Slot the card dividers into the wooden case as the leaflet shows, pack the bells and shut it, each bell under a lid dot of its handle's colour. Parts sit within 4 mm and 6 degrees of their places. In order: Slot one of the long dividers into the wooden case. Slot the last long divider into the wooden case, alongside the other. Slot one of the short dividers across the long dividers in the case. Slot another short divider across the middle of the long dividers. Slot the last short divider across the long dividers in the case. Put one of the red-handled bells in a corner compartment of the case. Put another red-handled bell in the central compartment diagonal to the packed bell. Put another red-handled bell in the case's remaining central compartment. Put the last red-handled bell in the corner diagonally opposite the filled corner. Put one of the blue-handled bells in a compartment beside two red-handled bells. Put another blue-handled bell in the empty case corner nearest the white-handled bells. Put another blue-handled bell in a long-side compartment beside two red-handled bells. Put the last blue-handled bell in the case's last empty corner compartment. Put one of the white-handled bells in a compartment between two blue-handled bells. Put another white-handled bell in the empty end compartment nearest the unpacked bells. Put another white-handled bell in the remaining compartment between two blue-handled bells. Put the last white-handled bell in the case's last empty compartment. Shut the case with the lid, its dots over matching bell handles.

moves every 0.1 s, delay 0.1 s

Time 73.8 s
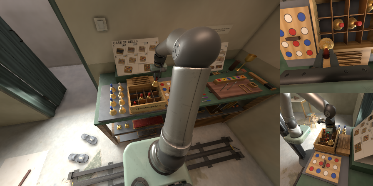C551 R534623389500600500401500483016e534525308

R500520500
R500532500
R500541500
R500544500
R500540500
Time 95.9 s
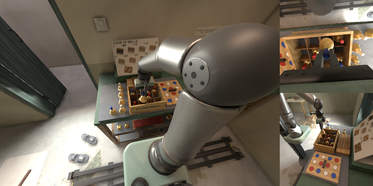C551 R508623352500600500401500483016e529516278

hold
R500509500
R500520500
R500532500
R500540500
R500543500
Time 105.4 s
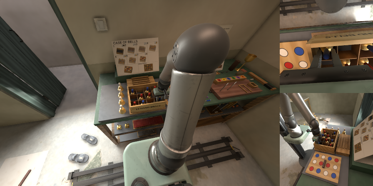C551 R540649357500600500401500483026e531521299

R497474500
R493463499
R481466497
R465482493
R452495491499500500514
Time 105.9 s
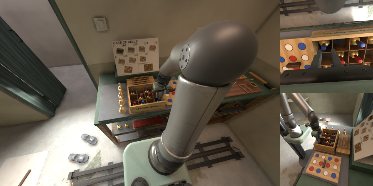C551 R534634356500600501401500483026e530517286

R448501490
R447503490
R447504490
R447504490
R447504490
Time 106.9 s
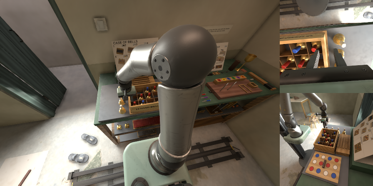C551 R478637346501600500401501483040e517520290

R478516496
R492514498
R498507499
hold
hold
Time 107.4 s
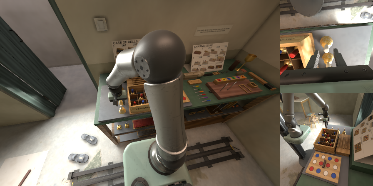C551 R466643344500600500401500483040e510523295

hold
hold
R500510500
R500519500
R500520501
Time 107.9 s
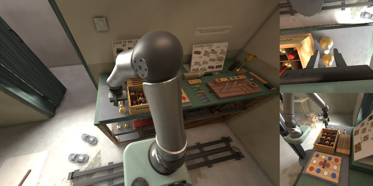C551 R466648344500600500401500483040e508524297

R500515500
R500508500
hold
hold
R500500500500500500460
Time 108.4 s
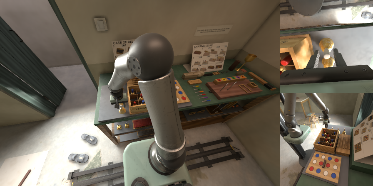C551 R466652344500600500401500483040e507525300

hold
hold
hold
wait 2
R500490500
R500478500
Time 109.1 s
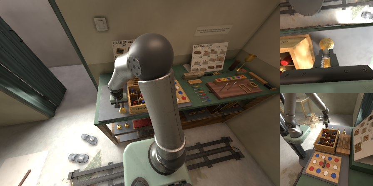C551 R466651344500600500401500483016e507525300

R500462500
R502451501
R509448502
R519452504
R534465506
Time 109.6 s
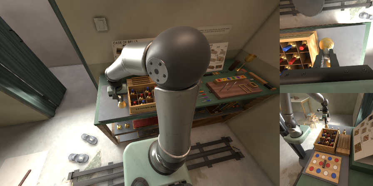C551 R471625345500600500401500483016e519518285

R546480509
R552494511500500500500
R554501511
R554503511
R554503510
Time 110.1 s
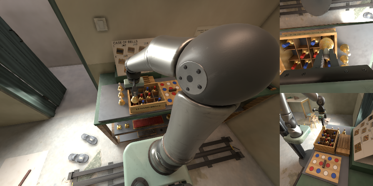C551 R499621350499600500401499483016e527516278

R554504510
R551503510
R540502508
R527502505
R513501503
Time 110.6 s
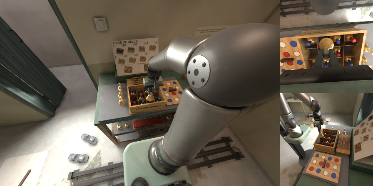C551 R523623354500600500401500483016e531516278

hold
hold
hold
R500509500
R500520500
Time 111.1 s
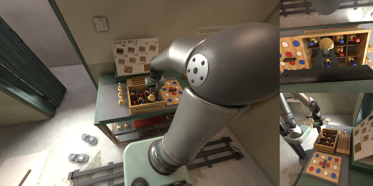C551 R524624355500600500401500483016e530516279

R500532501
R500541500
R500544500
R500539500
R500526500
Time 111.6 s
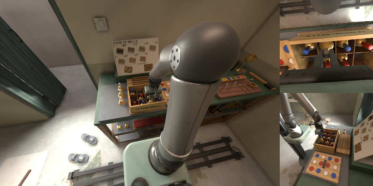C551 R524646355500600500401500483016e527520294

R500514499
R500505500
hold
hold
hold
R500500500500500500510
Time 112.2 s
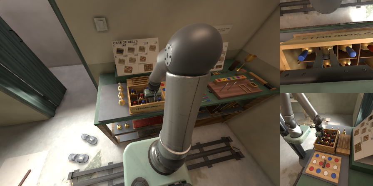C551 R524649355500600500401500483016e526521297

hold
hold
hold
R500495500
R500486500
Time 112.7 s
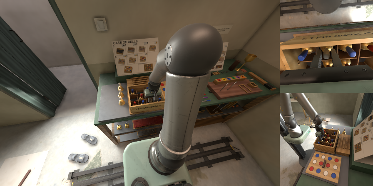C551 R524648355500600500401500483026e526520296

R497475500
R493464501
R482466502
R465481505
R453496507500500500514
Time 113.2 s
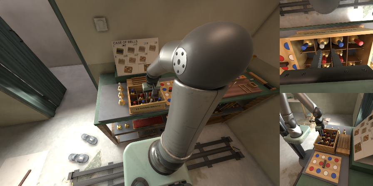C551 R515634356500600500401500483026e527518287

R448502507
R447504506
R446504507
R447504508
R447504507
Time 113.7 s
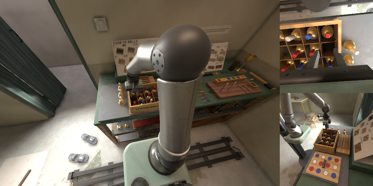C551 R486635360500600500401500483040e517521296

R448506507
R450509507e472514516
R461514505
R478517502
R492514502
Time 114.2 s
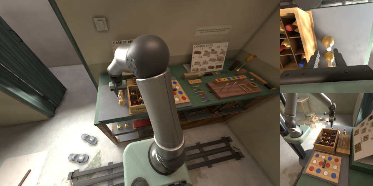C551 R464641364500600500401500483040e504528304

hold
hold
hold
R500500500
R500506500
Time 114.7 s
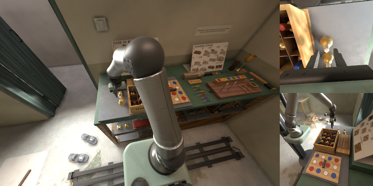C551 R463643364500600500401500483040e503529305

R501515500
R500519500
R500518499
R500513499
hold
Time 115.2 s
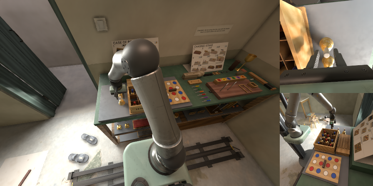C551 R463651364500600500401500483040e501531309

hold
R500500500500500500460
hold
hold
hold
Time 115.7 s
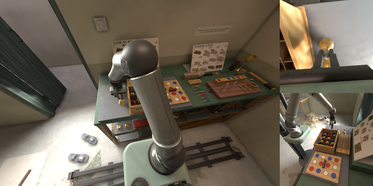C551 R463652364500600500401500483016e501532309

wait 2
R500492500
R500482500
R500468500
R501457500
R505452501
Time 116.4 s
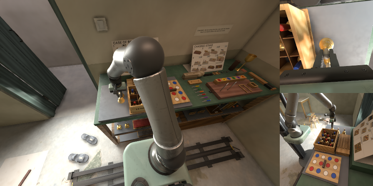C551 R463639364500600500401500483016e505527303

R511454501
R524463502
R536474503
R544488503
R544499503
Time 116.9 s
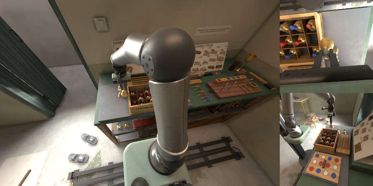C551 R476621364500600500401500483016e514522295

R534503502
R522503501
R511502501
hold
hold
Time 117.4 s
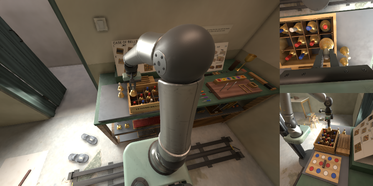C551 R489623365500600500401500483016e519520292

hold
R500509500
R500520500
R500532500
R500541499
R500544499
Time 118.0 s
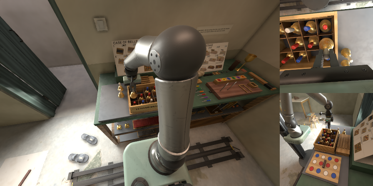C551 R489634365500600500401500483016e516522299

R500539500
R500526500
R500514500
hold
R500501500
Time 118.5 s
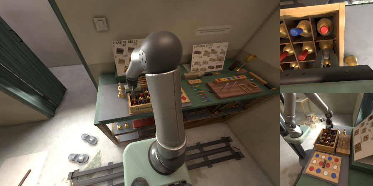C551 R489649365500600500401500483016e513526306

hold
hold
R500500500500500500510
hold
hold
hold
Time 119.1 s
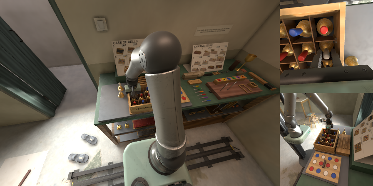C551 R489649365500600500401500483026e513526306

R500498500
R500491500
R500481500
R498467501
R494459504
R482470511
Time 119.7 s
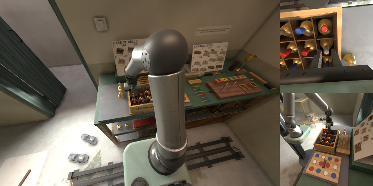C551 R488638366500600500401500483026e516523299

R468488519499500500514
R459502525
R456509526
R456514525
R460518524
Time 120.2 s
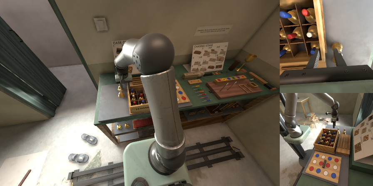C551 R469635377500600499401500483040e505531311

R474520516
R488519508
R496511502
hold
hold
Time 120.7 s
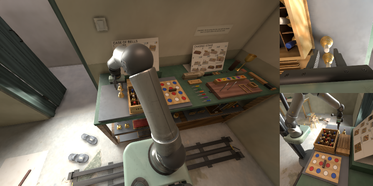C551 R459643383500600499401500483040e499538317

hold
R500510501
R501519501
R500520500
R500515499
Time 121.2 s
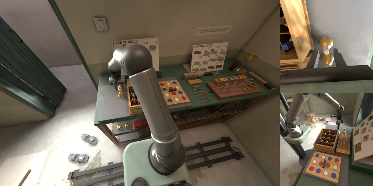C551 R460647384500600499401500483040e498539319

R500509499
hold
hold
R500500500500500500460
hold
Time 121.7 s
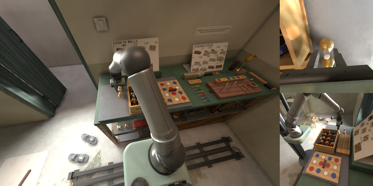C551 R459652383500600500401500483040e497541320

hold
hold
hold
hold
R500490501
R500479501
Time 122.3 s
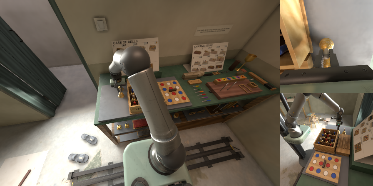C551 R460650383500600499401500483016e498540320

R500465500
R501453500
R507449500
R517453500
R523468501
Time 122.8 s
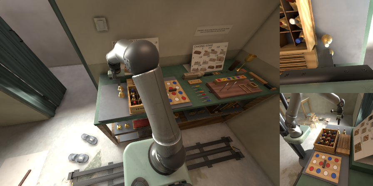C551 R463626383500600500401500483000e504532311

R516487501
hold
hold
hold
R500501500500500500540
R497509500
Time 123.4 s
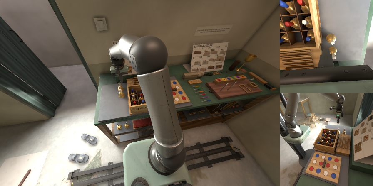C551 R467623384500600499401500483000e506530310

R493519500
R489533500
R486542500
R488537500
R492525500
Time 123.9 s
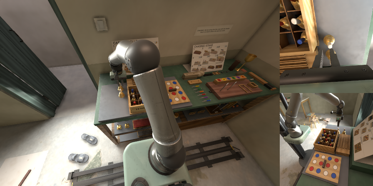C551 R463636384500600499401500483034e502535315

R496511500
hold
hold
hold
R500510500
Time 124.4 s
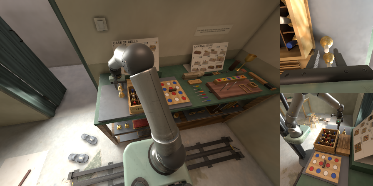C551 R460643384500600499401500483040e500537317

R500519500
R500520500
R500516500
R500508500
R500503500
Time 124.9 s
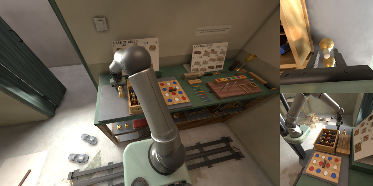C551 R460652384500600499401500483040e498540320

R500500500
R500500500501500500460
hold
hold
hold
hold
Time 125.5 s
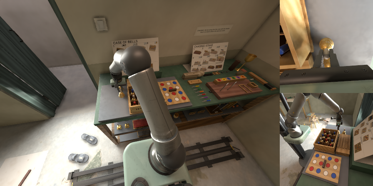C551 R460652384500600500401500483016e498540320

hold
R500491500
R500480500
R500465500
R501453500
R507449500
